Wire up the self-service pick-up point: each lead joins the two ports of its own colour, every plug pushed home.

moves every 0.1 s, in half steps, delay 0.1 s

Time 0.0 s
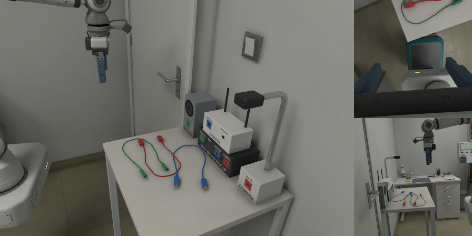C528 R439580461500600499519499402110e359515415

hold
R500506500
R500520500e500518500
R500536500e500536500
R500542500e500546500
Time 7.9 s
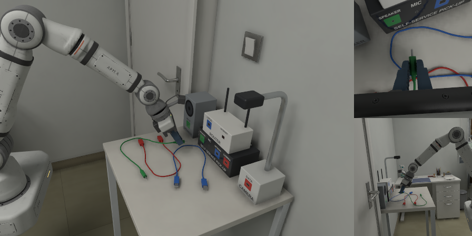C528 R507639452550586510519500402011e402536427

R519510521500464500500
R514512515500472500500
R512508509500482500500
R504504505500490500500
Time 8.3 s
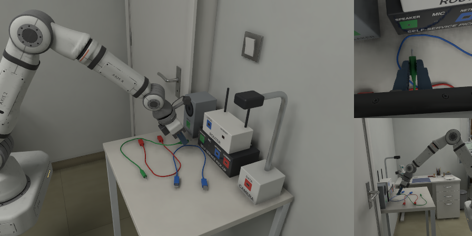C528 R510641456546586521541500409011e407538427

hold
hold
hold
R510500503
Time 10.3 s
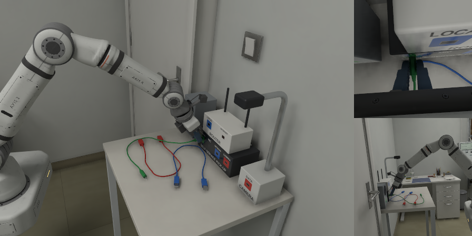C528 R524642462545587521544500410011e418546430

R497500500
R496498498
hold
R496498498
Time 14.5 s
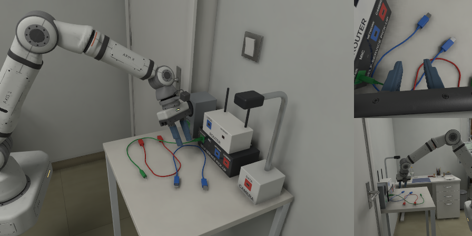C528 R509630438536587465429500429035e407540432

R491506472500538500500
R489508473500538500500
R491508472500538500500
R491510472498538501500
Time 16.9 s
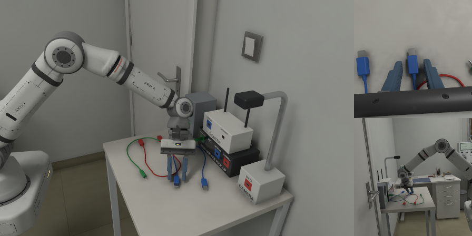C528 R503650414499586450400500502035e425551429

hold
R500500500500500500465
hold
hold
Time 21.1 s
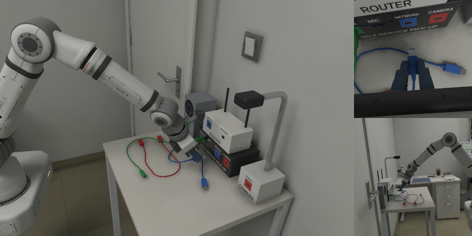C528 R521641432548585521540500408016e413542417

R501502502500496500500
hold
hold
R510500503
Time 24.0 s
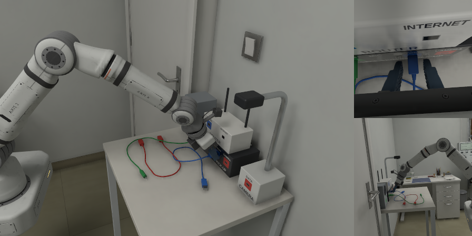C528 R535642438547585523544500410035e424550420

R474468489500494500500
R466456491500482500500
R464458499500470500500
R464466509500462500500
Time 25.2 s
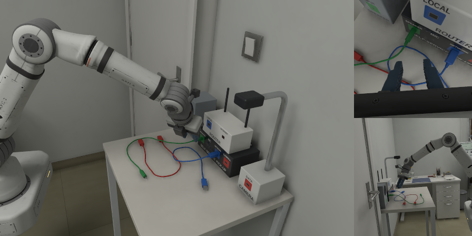C528 R514630447525586545588500453035e414542418

R461504532500462500500
R460506533498460501500
R460508533498460501500
R461510532500462500500
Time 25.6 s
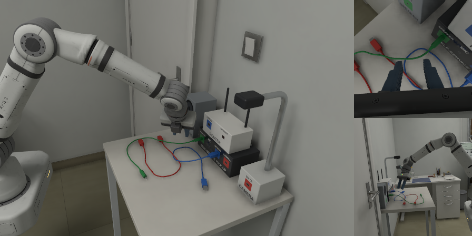C528 R505630454510586550598500480035e414542419

R461510532500462500500
R461512532498460501500
R461514532498460501500
R465518529500462500500
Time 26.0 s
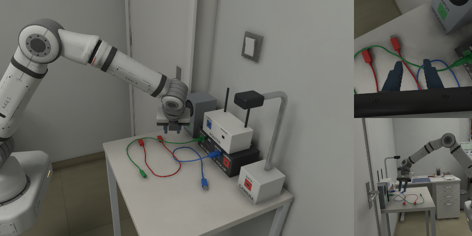C528 R497633461496586550600500509035e415543422

R467520525500466500500
R475518519500474500500
R482514513500482500500
R490508507
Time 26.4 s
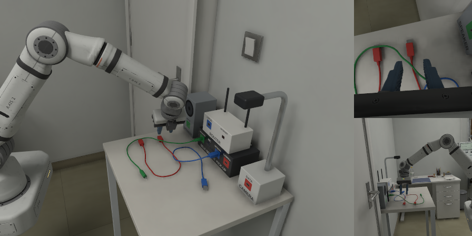C528 R490637466484587547595500533035e417545425

hold
R500500500500500500500
hold
R500500500500500500490
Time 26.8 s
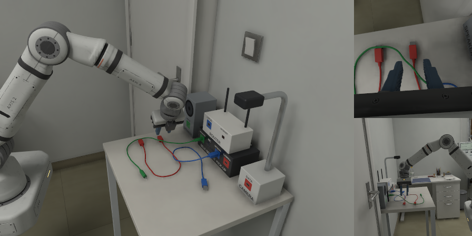C528 R489638467482587547593500536035e417545426

R496508505
R494520512
R491536522
R491544527
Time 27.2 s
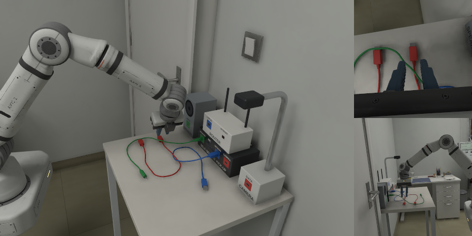C528 R489641469482587547593500536025e418545426

R489542526
R492534519
R494524512
R496514508
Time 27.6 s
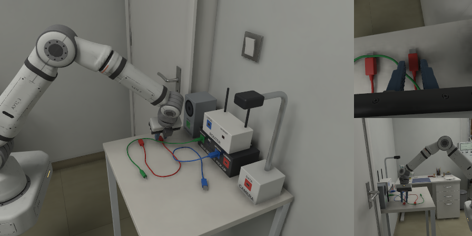C528 R487649474482587547593500536025e420548429

R498506504
hold
hold
R500498500500500500475
hold
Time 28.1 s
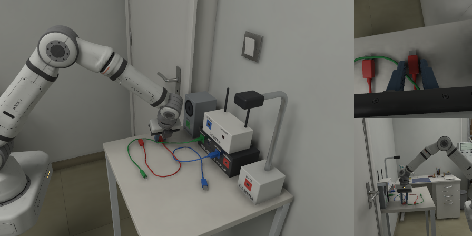C528 R486650475482587547593500536025e421548430

hold
R500500500
hold
hold
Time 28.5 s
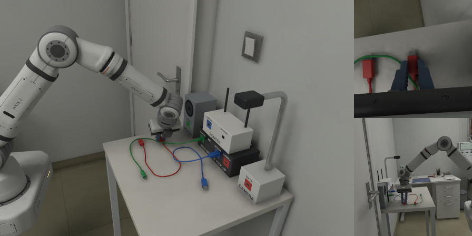C528 R486650475482587547593500536016e421548430

R500482500500506500500
R502464496500512500500
R508446487500522500500
R516442475500532500500
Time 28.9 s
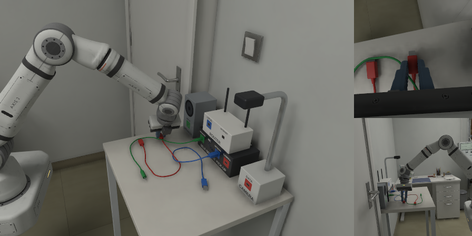C528 R487645474485587548595500530015e418546429

R524446462500538500500
R529454453500538500500
R534464449500538500500
R537472447500538500500
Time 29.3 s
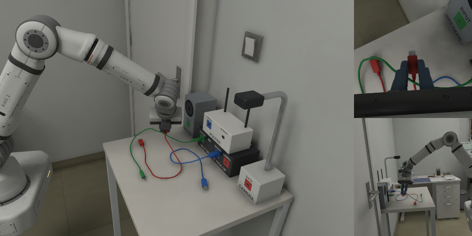C528 R492635466498587550600500504015e412541424

R539478443500538500500
R541482441500538500500
R541486441500538500500
R541490441500538500500
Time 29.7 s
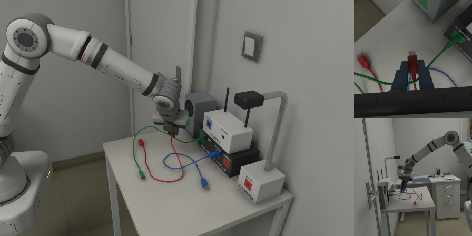C528 R500630454512586549597500476015e409539420

R541494441500538500500
R542496440500540500500
R542500443500538500500
R544504442499538498500
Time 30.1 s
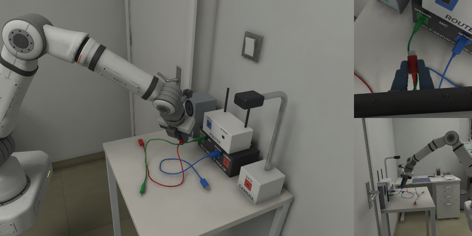C528 R509629441525586544586501450015e410539416

R545508443499538498500
R545510443502538499500
R544516446502538499500
R544522449500538500500
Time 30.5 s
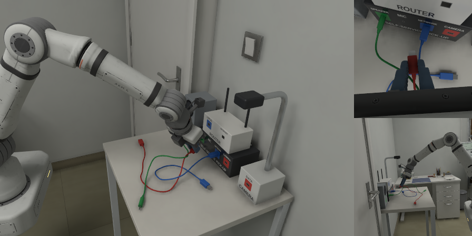C528 R519631429536586536569501428016e412541413

R543530457499538498500
R540536467499536498500
R528534481500526500500
R517528492500516500500
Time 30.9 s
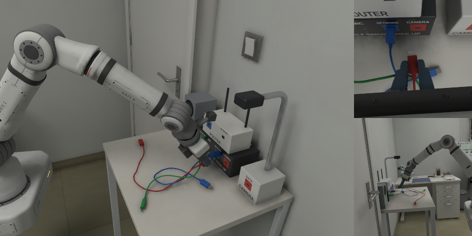C528 R527638421545586525548500412016e417544412

R507514500
R501504502
R498498501500500500500
hold
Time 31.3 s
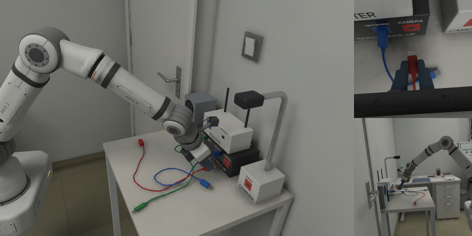C528 R529641421546586522544500410016e420546412

R500500500
hold
R507500502
R516500505
R524500509
R528500511500502500500
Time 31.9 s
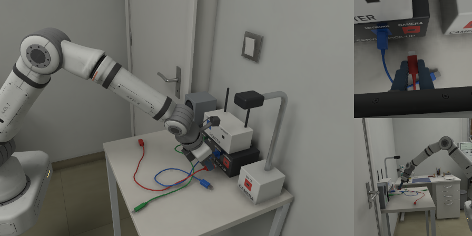C528 R530641421546586522544500410016e421547412

R528500511
R524500512
R520500510
R517498509
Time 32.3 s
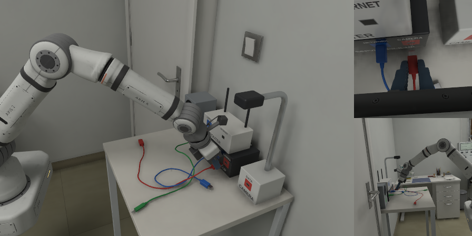C528 R536641423546586522543500410016e425550413

R517498509
R517500509
R519500508500500497500
R521500511
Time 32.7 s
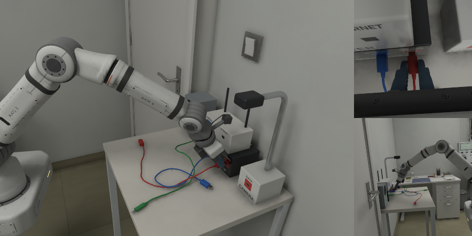C528 R539641425545586522543500410016e427552414

R520500510
hold
R512500506
hold
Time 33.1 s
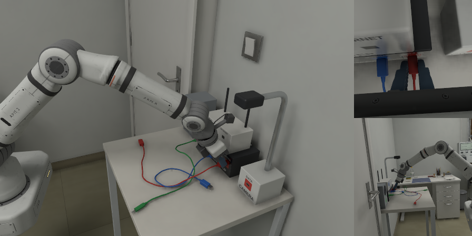C528 R541641426545587521543500410015e429554415

hold
R507500502
R500500500
R497500500
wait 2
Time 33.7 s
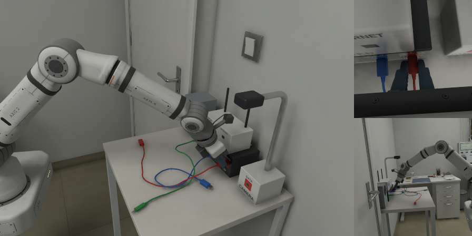C528 R541641426547586522543500410015e428553415

R499500498501500502519
hold
hold
hold
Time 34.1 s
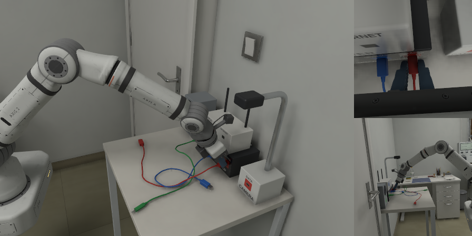C528 R541641426546586523543500410020e428553414

hold
hold
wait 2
R488484494
R476470488500506500500
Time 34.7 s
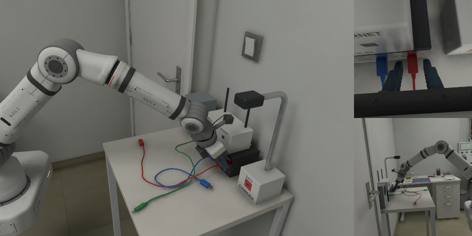C528 R541641426546586522543500410034e428553414

R468466484499520498500
R469476486500532500500
R472486486500538500500
R472492483498538501500
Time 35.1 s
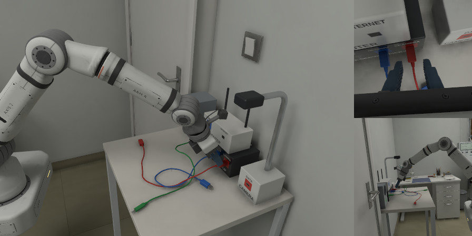C528 R535635423549586516531500405034e421547415

R473494485498538501500
R473496485501540502500
R472496483501540502500
R474498482500540500500
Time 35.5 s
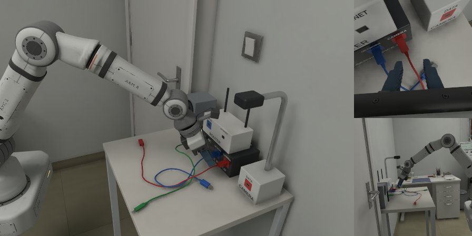C528 R529634420551586502503500400034e415543417

R473498485500540500500
R472500483501540502500
R474498482501542502500
R472500483500542500500
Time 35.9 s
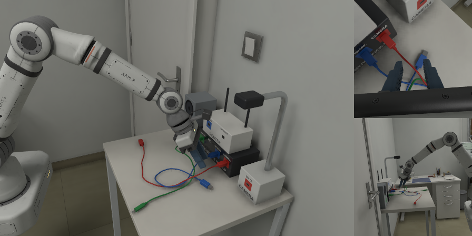C528 R524634416549586487475500403034e412540419

R473500485500540500500
R472500483500540500500
R474500482500540500500
R472502483500540500500
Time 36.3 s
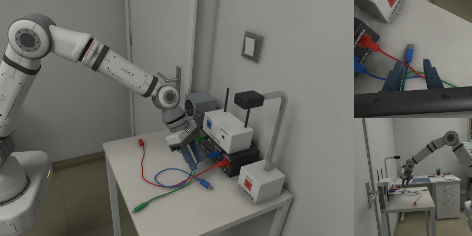C528 R518633412543586473448500415034e410540421

R472502483501540502500
R472500483501540502500
R474500482500540500500
R474502482500538500500
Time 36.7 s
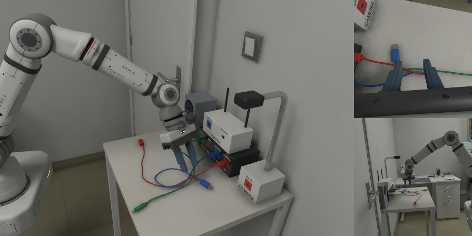C528 R512634409534586462425500434034e410540422

R473502485501538502500
R473502485501540502500
R473502485500540500500
R474502482500540500500
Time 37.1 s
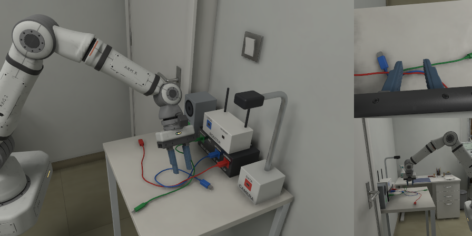C528 R507634406523586455411500454034e411541422

R474502482500540500500
R474504482500538500500
R472504483500538500500
R472502483501540502500
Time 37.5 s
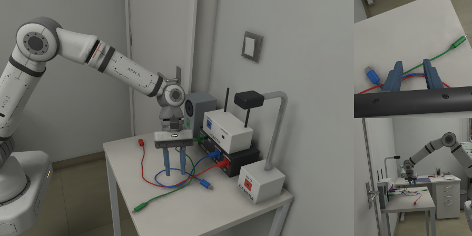C528 R501635402508586450401500485034e413542422

R472502483501540502500
R474502482500540500500
R472504483500540500500
R474504482500538500500
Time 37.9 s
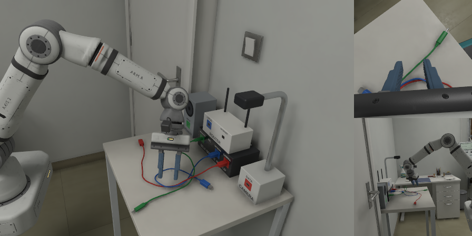C528 R495635398493587451401500514034e416543421

R475504484501538502500
R473504485501538502500
R473504485500540500500
R474504482500540500500
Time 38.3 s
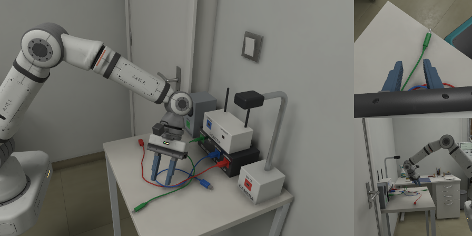C528 R490636395479587455409500542034e418545418

R474504482500538500500
R475506484500536500500
R480504487500526500500
R486504491500518500500
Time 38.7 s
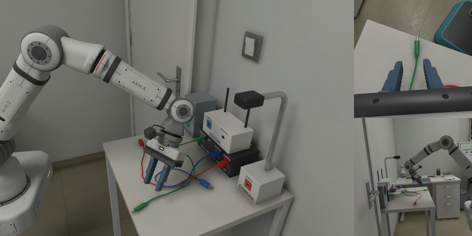C528 R484637392468587462424500565034e419546415

hold
R497500500
hold
hold
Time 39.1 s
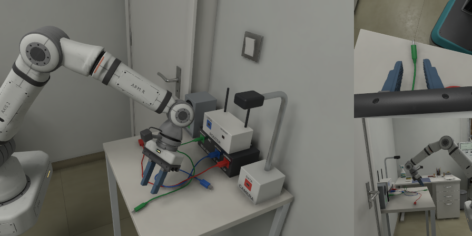C528 R482638390465587465430500571034e419546414

R495508496502500499500
R490520493505500496500
R482534486507502492500
R479544483508502491500
R482542483507500492500
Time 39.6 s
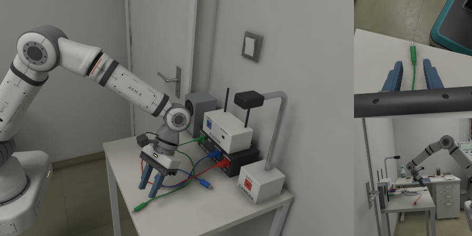C528 R480642389467589468430500572034e418545412

R489534488505500496500
R492524493
R495516496
hold
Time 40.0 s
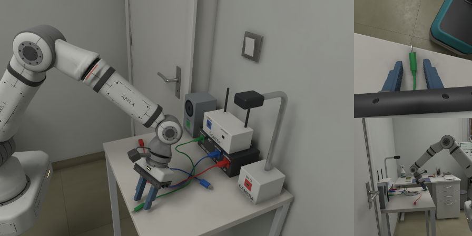C528 R477649386469591471431500572034e418545410

R499502498
R500500500500500500465
hold
hold
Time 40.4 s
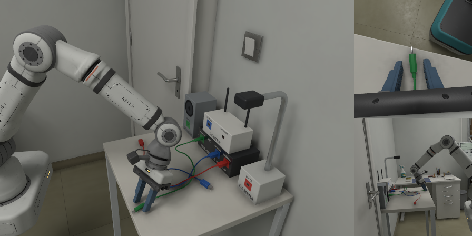C528 R477650386470591471430500572034e418545410

hold
hold
hold
hold
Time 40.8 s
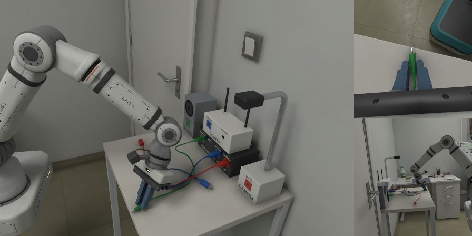C528 R477650386470591471430500572012e418545410

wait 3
R500482500500494500500
R500466503500486500500
R500454510499474498500
R502454519498466501500
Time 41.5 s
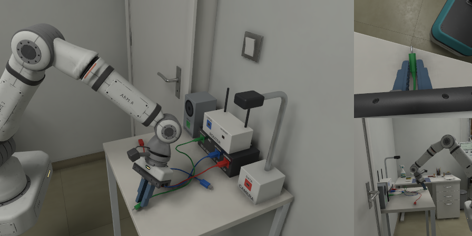C528 R477647386471591470427500569011e416543411

R505458529498462501500
R505464536498462501500
R506468541498462501500
R507472545500462500500
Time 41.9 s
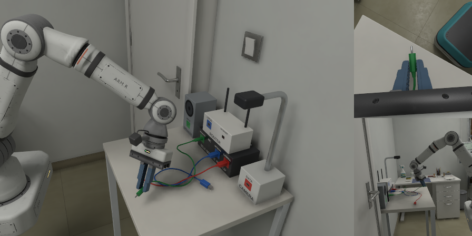C528 R478639391478590463413500550011e409539415

R508476547500460500500
R506478548498460501500
R509482548497462500500
R508486550499462498500
